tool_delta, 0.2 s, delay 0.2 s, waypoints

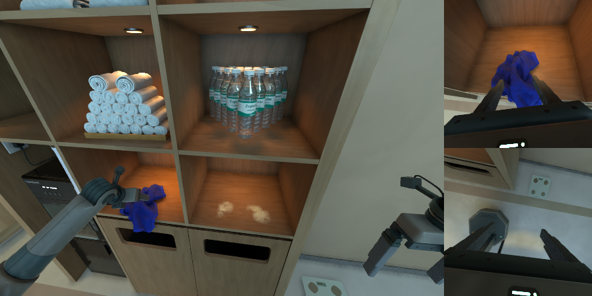R 415 434 198, 0 100 0, 99 0 -10, 128. L -382 558 544, -5 76 64, 100 0 7, 79. Base. Head 6 29. Camera 1508, 0 48 88, 100 0 0

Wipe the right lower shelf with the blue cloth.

R500500500501500500500 L496499557 B500500500
